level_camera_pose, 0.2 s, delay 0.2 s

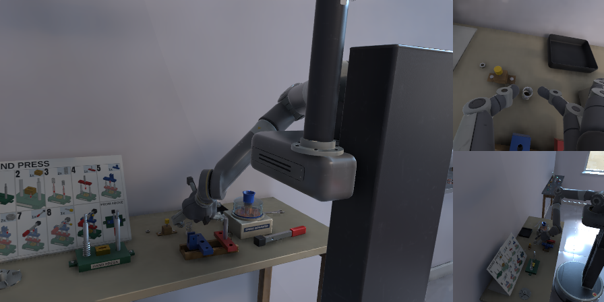R -104 502 1171, -29 70 65, 87 -9 49, 36, tips 0 -31 175, 30 122 159, 0 29 178, -30 125 157. Base. Camera 558, 1 20 98, 100 -5 0
R474626543471570565587491549036t500500500i500500500m500500500r500500500 B500500500

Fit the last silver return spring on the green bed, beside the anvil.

R474629543471570565587491549036t500499500i500503497
